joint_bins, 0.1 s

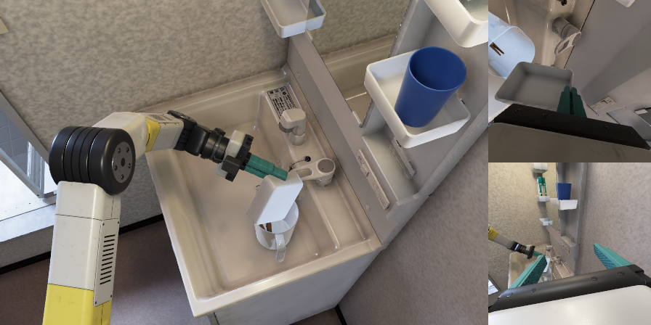R joints 26 -47 -22 142 55 52 73, 344 -264 1285, 93 24 -29, 31 -92 24, 110. L joints 15 54 0 89 68 75 152, 667 45 939, 10 -96 -28, 45 -21 87, 3. Camera 204 -92 1915, 42 21 -88, 42 -91 -1

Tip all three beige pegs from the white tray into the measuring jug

128 128 128 128 128 128 128 255 123 121 123 130 124 119 129 0
